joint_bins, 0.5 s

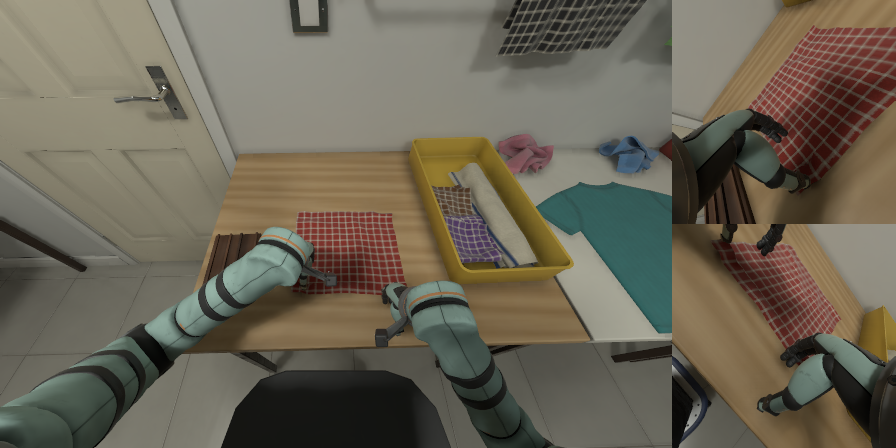R joints 4 13 -31 141 53 -141 81, 293 -120 21, -22 -3 -97, 96 14 -23, 58, tips 13 5 105, 18 75 105, 4 74 105. L joints 33 22 -42 125 65 -137 106, 383 66 39, -17 1 -99, -98 7 17, 59, tips 12 -4 104, 18 -75 105, 3 -75 105. Torso joints 235. Base. Head 0 46. Camera 141 0 551, 59 0 -80, 0 -100 0

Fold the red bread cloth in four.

128 128 128 128 128 128 128 182 128 128 128 128 128 128 128 128 128 124 129 120 134 111 132 132 171 128 123 128 128 131 128 128 129 128 128 128 128 128 128 128
